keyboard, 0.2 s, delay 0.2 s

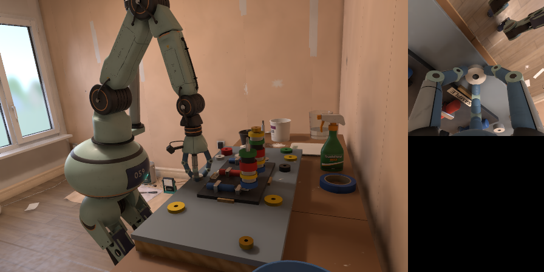R -53 371 885, 0 100 1, 5 -1 100, 34, tips 0 -25 146, 21 12 147, -22 12 146. Base. Camera 1196, -2 25 97, 100 8 0

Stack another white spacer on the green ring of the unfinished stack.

> d13 r29 s13 e1 x15
